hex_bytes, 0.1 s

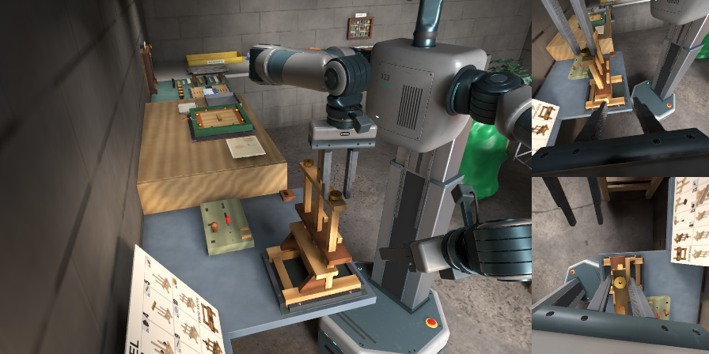R 145 431 665, -1 100 -1, -100 -1 -5, 37. L 259 491 537, -19 66 73, 97 0 26, 60. Base. Camera 759, -1 50 86, 100 3 0

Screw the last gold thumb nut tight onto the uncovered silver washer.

7FC8007F981080B7F1B5580080080080080080088C800800800
